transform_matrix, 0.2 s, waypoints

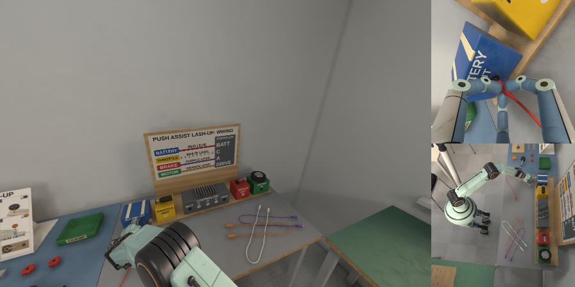R 675 390 48, 83 0 -56, -56 1 -83, 9, tips 0 -11 131, 12 5 132, -13 6 132. Base. Head -19 23. Camera 61 179 739, 87 -30 -39, -33 -94 0
matrix: -0.005 -0.562 0.827 0.675 -1.000 0.011 0.001 0.390 -0.010 -0.827 -0.562 0.048; gripper: 0.009; thumb: 0.000 -0.011 0.131; index: 0.012 0.005 0.132; middle: -0.013 0.006 0.132
base: 0.000 0.000 0.000
head: -0.337 0.404

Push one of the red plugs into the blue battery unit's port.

matrix: -0.005 -0.561 0.828 0.678 -1.000 0.012 0.002 0.391 -0.011 -0.828 -0.561 0.047; gripper: 0.000; index: -0.001 0.004 0.124; middle: -0.001 0.004 0.124
head: -0.339 0.402
